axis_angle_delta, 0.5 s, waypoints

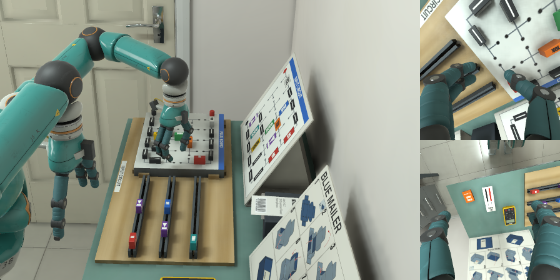R 372 -146 305, 0 0 -100, 0 100 0, 126, tips 0 -75 146, 12 74 147, -12 74 147. L 434 386 92, -1 -1 -100, 52 86 -2, 45, tips 0 32 145, 12 -31 146, -12 -31 146. Base. Camera 730 -906 931, -13 84 -52, 99 16 2

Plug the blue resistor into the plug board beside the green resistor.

right position: 0.0 0.0 0.0
left position: 1.4 -12.7 0.0; rotation: 0.00 -0.03 -1.00 32.8; gripper: 4.5; thumb: 0.0 0.0 0.0; index: 0.0 0.0 0.0; middle: 0.0 0.0 0.0
base: 0.0 0.0 0.0
